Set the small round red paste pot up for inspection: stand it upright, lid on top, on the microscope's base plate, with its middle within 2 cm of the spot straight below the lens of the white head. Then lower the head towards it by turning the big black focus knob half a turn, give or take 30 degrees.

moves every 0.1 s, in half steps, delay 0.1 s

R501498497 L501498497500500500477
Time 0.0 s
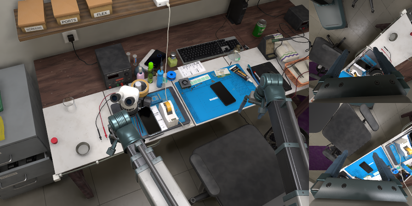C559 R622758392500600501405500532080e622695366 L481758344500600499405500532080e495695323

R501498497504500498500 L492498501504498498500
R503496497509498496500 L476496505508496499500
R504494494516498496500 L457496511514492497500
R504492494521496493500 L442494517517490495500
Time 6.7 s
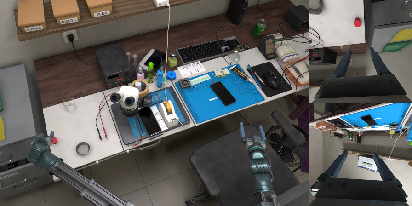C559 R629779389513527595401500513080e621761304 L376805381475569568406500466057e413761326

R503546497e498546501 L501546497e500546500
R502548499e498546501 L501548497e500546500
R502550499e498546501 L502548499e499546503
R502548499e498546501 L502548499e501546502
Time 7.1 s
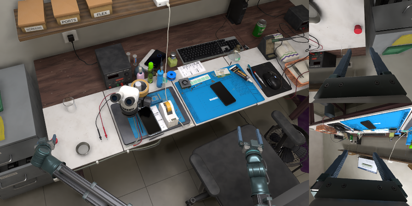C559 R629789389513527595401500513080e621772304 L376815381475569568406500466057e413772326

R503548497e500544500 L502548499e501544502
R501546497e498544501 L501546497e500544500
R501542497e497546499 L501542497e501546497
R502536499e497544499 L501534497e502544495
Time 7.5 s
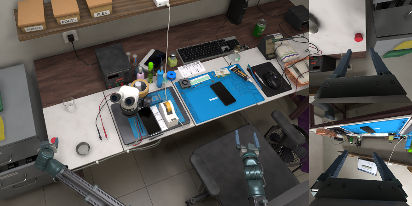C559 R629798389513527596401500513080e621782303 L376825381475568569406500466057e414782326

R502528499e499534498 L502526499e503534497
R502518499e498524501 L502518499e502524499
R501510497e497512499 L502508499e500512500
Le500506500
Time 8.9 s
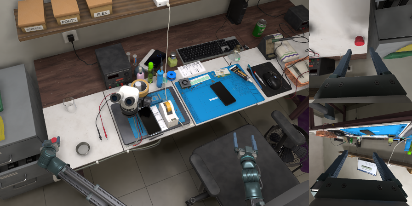C559 R629804389513526596401500513080e621787303 L375830388475568569406500465057e412787332

L500496506
hold
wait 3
R502502499 L501500497
R502516499e498520501 L501514497e497520499
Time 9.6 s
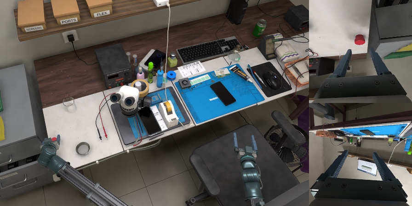C559 R629804389513526596401500513080e621787303 L375830389474568569406500465057e412787333

R502532499e498534501 L500530500e497534499
R501540497e497542499 L500538500e498542501
R501534497e497538499 L502532499e500538500
R501518497e498522501 L502516499e499522498
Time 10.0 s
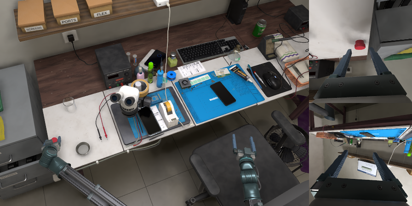C559 R629811389513526596401500513080e621795303 L375837389474568569406500465057e412795333

hold
hold
L501494497500500500496
L501496497
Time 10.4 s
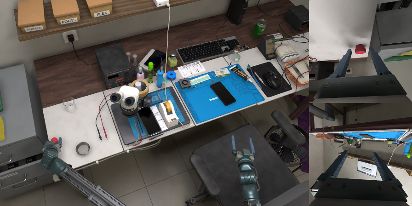C559 R629812389513526596401500513080e621796303 L375838389475568569406500466057e412796333

hold
hold
L502496499500500500496
hold
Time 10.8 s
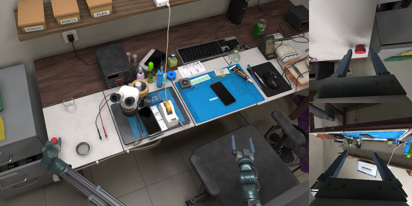C559 R629812389513526596401500513080e621796303 L375838389475568569406500466049e412796333

L502496499500500500496
hold
L501496497500500500496
hold
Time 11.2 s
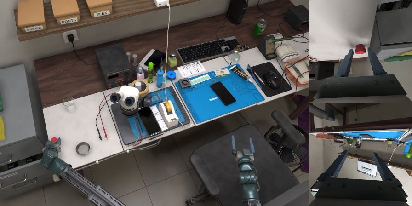C559 R629812389513526596401500513080e621796303 L375838389475568569406500466041e412796333

L501496497500500500496
hold
L502494499500500500496
hold
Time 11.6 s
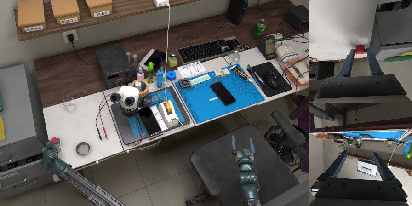C559 R629812389513526596401500513080e621796303 L375838389475568569406500466036e412796333

hold
L504490498504502500496
L508482499510502503500
L522472502513506505500
L539466506516514507500
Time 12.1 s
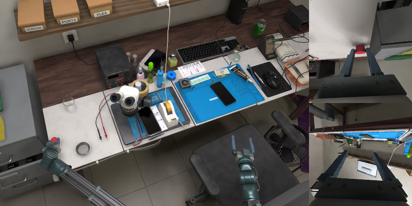C559 R629812389513526596401500513080e621796303 L376836389475565572406500467035e414796330

L565466512517522504500
L589470516514530503500
L605474519512534504500
L607478519510536503500
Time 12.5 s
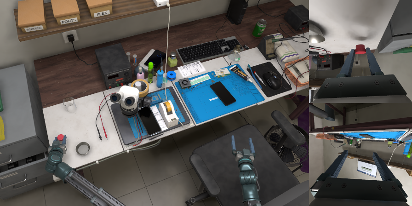C559 R629812388513526596401500513080e621796303 L388831391484557581402500481035e419796328

L608484521506538500500
L608490521504538498500
L605492519502538499500
L601494515502538499500
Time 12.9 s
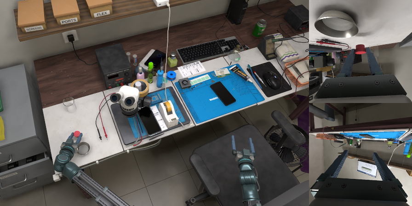C559 R629812389513526596401500513080e621796303 L414829396509552585401500511035e429796330

L599496514500538500500
L601496515500538500500
L599496514500538500500
L599496514500538500500
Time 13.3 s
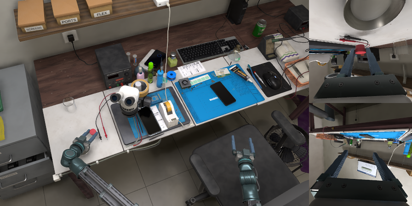C559 R629812389513526596401500513080e621796303 L434829400532552579407500537035e435796336

L595496515500538500500
L596496517500536500500
L597496521500536500500
L601496525500536500500
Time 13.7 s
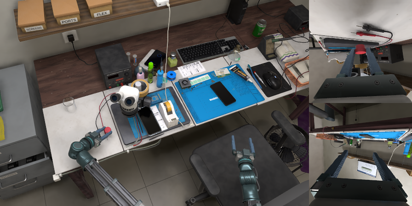C559 R629812389513526596401500513080e621796303 L455829403552552568421500561035e442796346

L594496533500534500500
L586498540500528500500
L571498540501522502500
L556498536501516502500
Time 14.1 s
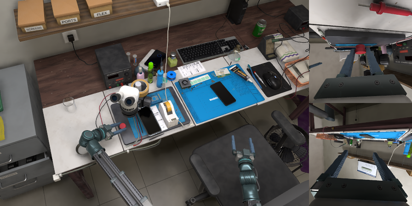C559 R629812389513526596401500513080e621796303 L472829410565552555435500576035e448796357

L537500526498510501500
L520500518
L510498509500502500500
hold
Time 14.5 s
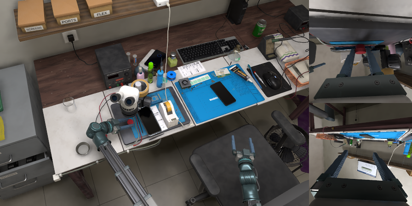C559 R629812389513526596401500513080e621796303 L480830416569553549442500581035e453796366

hold
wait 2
L500500500499498503500
L500506500497498503500
L500510500496500506500
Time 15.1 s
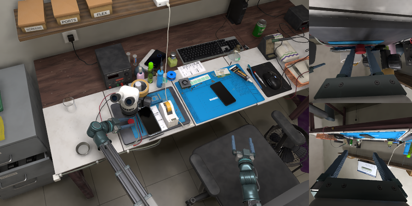C559 R629812389513526596401500513080e621796303 L480830417568554549441500581035e454796367

L498510501496500506500
L498508501498500505500
L499504498
L501500497499500503500
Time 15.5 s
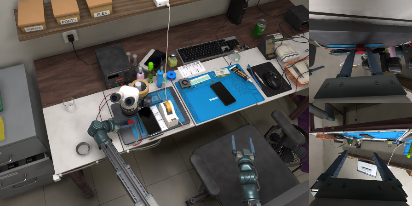C559 R629812389513526596401500513080e621796303 L480832417566558548442500581035e454796368

hold
hold
L501498497500500500539
hold
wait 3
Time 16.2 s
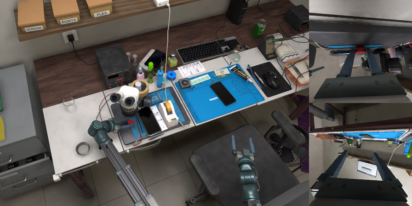C559 R629812389513526596401500513080e621796303 L480833417566559548441500581044e454796368

hold
hold
hold
L496494495502498499500
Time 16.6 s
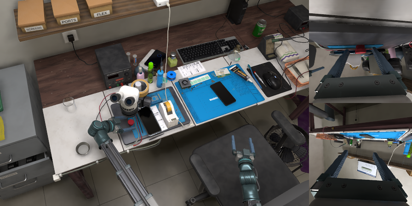C559 R629812389513526596401500513080e621796303 L480833417566559548441500581074e454796368

L486486486505496496500
L470480474506492493500
L454478463505484491500
L449480460506476493500
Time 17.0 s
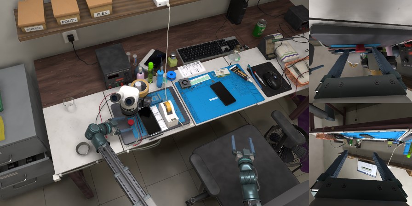C559 R629812389513526596401500513080e621796303 L474830413565554554436500577074e450796360

L450484462505468496500
L457488468503464497500
L465492473501466497500
L471494477502470499500
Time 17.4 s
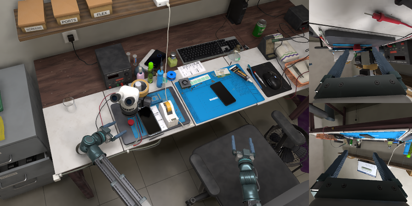C559 R629812389513526596401500513080e621796303 L464828406551551569420500560074e450796345

L478494483503474501500
L484496487500482500500
L490498491500488500500
hold
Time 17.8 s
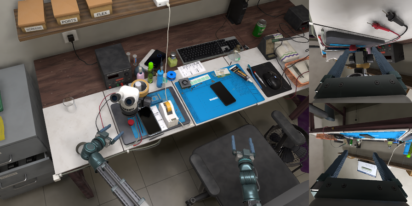C559 R629812389513526596401500513080e621796303 L460828404541551576412500547074e453796339

L500496496
hold
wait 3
R502496499 L502496499
R502486499e500490500 L502486499e502490499
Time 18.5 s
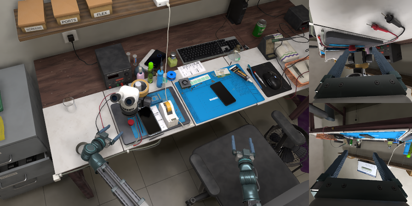C559 R629812389513526596401500513080e621796303 L460828403540551576412500547074e453796338

R502470499e500474500 L502470499e502474499
R501456497e499460498 L501454497e502460499
R501452497e499456498 L501452497e501456497
R501460497e499462498 L501458497e502462499
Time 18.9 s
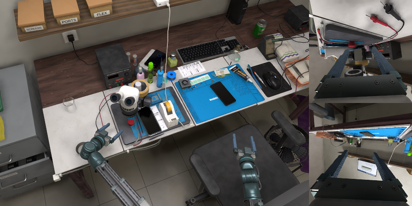C559 R629805389513526596401500513080e621788303 L460821403540551576412500547074e453788338

R501474497e500478500 L501474497e502478499
hold
hold
hold
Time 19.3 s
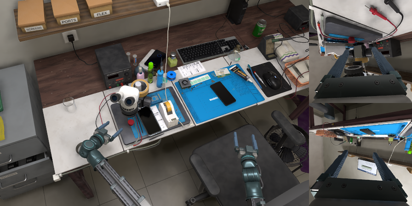C559 R629802389513526596401500513080e621785303 L460818403540551576412500547074e453785338

hold
L514496497500494500500
L530496494500488500500
L546496490500482500500
